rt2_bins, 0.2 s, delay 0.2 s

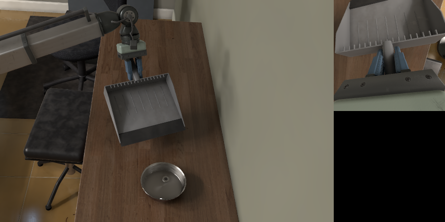R 852 379 184, 23 -35 -91, -85 -53 -1, 26. Camera 1071 -709 1093, -6 72 -70, 98 17 9

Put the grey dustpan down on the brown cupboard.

0 116 155 104 112 117 135 255
